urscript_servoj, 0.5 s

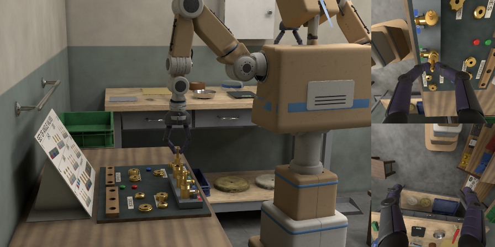R joints 156 -13 -146 64 -62 86 63, 393 -114 452, 0 0 -100, 0 100 0, 126, tips 0 -74 146, 0 74 147. L joints -3 143 -91 141 4 2 -9, 25 519 140, 0 0 -100, 15 99 0, 5, tips 0 10 146, 0 -11 146. Torso joints 516. Base. Camera -1484 967 609, 93 -29 -23, -30 -95 1
servoj([2.7173, -0.2286, -2.5565, 1.1163, -1.0857, 1.4965, 1.1067]) # right
rq_move(0) # right
set_thumb([0.000, -0.074, 0.146]) # right
set_index([0.000, 0.074, 0.147]) # right
servoj([-0.0495, 2.4930, -1.5798, 2.4589, 0.0723, 0.0314, -0.1540]) # left
rq_move(246) # left
set_thumb([0.000, 0.010, 0.146]) # left
set_index([0.000, -0.011, 0.146]) # left
set_torso([0.516])
set_base([0.000, 0.000, 0.0000])

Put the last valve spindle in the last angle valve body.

servoj([-0.0499, 2.4738, -1.5773, 2.4503, 0.0712, 0.0209, -0.1527]) # left
rq_move(255) # left
set_thumb([0.000, 0.000, 0.141]) # left
set_index([0.000, 0.005, 0.139]) # left
set_base([0.000, 0.000, -0.0001])
